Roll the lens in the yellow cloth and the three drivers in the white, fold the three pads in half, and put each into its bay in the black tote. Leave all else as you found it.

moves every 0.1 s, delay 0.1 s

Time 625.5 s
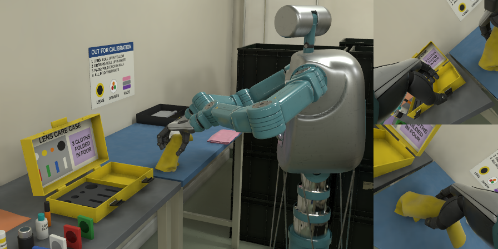C515 R491638682497600501408497539040t514518624i522575626m504572625e566600724 L489621619468594511589534470044t515483625i521423625m504423626e558573540

Rm500494498
hold
Rt502522495m500494498
hold
hold
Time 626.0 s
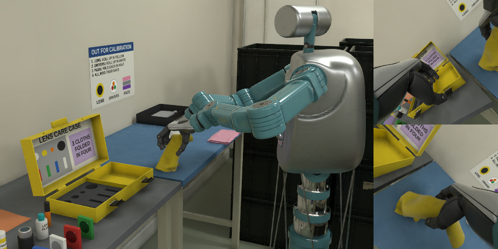C515 R491638682497600501408497539040t514518625i522575626m504571625e566600724 L489621619468594511589534470044t515483625i521423625m504423626e558573540

hold
hold
hold
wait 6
R501502501
R501506502500500501500
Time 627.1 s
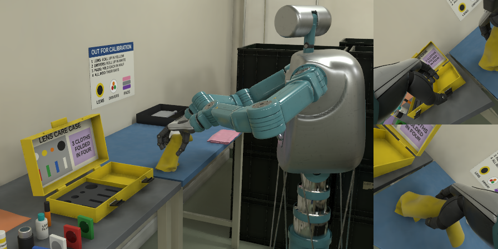C515 R491638682497600501408497539039t514519624i522575626m504571625e566600724 L489621619468594511589534470044t515483625i521423625m504423626e558573540

R501509502
R501510503
R501512502
R501513502
R500512502500500501500
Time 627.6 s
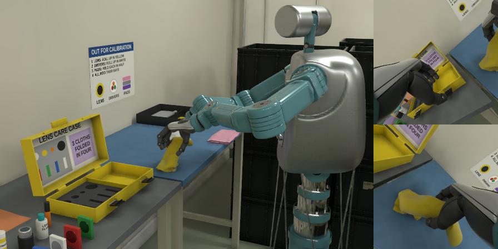C515 R492642684496600501408496539039t513519624i522574626m504571625e568602726 L489621619468594511589534470044t515483625i521423625m504423626e558573540

R500510502
R501509502501500501500i499485497
R501509502i499485497m500496499
R500509501
R500509501
